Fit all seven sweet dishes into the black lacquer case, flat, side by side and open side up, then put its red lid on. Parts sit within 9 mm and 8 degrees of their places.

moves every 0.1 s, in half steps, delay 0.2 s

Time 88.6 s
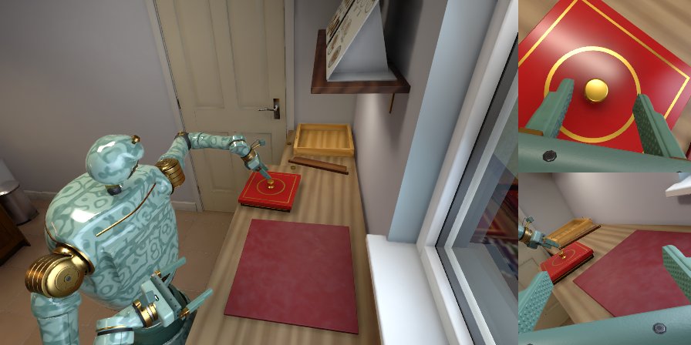C534 R447660377571507570568521429110e363712327 L495692540556582508514500401060e396653563

L486484493
hold
hold
hold
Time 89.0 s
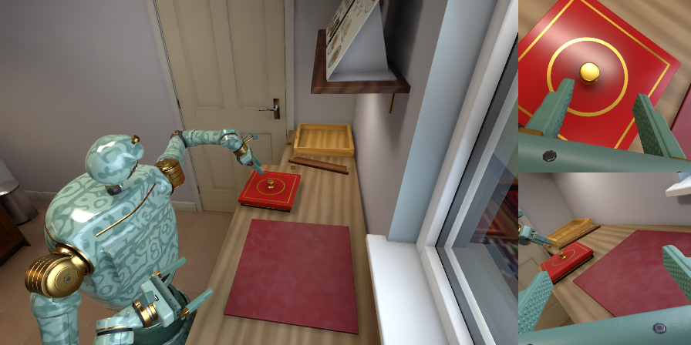C534 R447660377571507570568521429110e363712327 L488683536556582508514500401060e393652563

hold
hold
hold
hold
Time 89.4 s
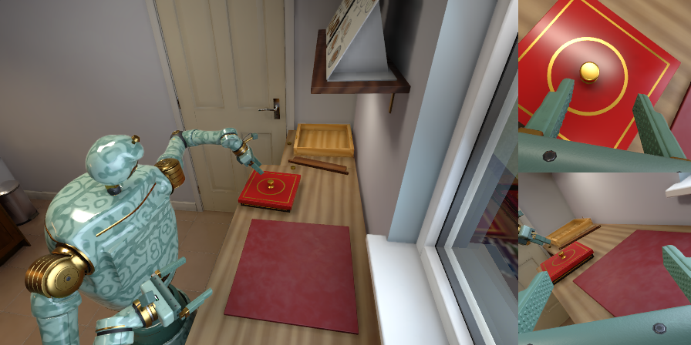C534 R447660377571507570568521429110e363711327 L488683536556582508514500401060e393652563

hold
hold
hold
hold
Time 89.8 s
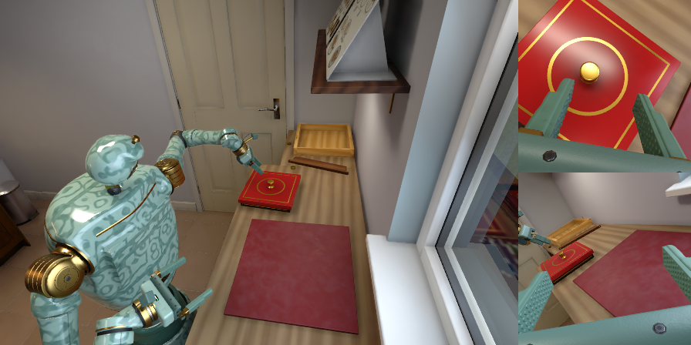C534 R447660377571507570568521429110e363711327 L488683536556582508514500401060e393652563

done
